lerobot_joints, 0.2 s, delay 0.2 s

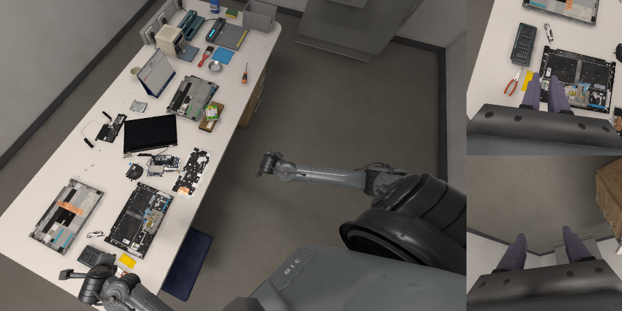R joints -12 42 -35 101 18 -86 108, 304 -405 154, 6 -54 -84, 99 13 -1, 63. L joints -11 -9 22 106 15 -59 172, 422 429 221, 46 29 -84, 53 -85 0, 18. Torso joints 626. Base. Camera 203 -35 1013, 28 -23 -93, -63 -78 0
{"right_j1.pos": -11.6, "right_j2.pos": 41.7, "right_j3.pos": -35.5, "right_j4.pos": 101.3, "right_j5.pos": 18.1, "right_j6.pos": -85.6, "right_j7.pos": 108.0, "right_grip.pos": 67, "left_j1.pos": -10.8, "left_j2.pos": -8.8, "left_j3.pos": 22.4, "left_j4.pos": 105.9, "left_j5.pos": 15.4, "left_j6.pos": -58.9, "left_j7.pos": 171.6, "left_grip.pos": 19, "t1.pos": 626.0, "forward.pos": 0.0, "left.pos": 0.0, "turn_left.pos": 0.0}

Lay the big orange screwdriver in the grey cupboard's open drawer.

{"right_j1.pos": -11.6, "right_j2.pos": 41.6, "right_j3.pos": -35.3, "right_j4.pos": 101.3, "right_j5.pos": 18.0, "right_j6.pos": -85.5, "right_j7.pos": 108.0, "right_grip.pos": 67, "left_j1.pos": -10.7, "left_j2.pos": -8.7, "left_j3.pos": 22.3, "left_j4.pos": 105.9, "left_j5.pos": 15.6, "left_j6.pos": -58.8, "left_j7.pos": 171.6, "left_grip.pos": 19, "t1.pos": 626.0, "forward.pos": 49.4, "left.pos": -117.0, "turn_left.pos": 7.5}
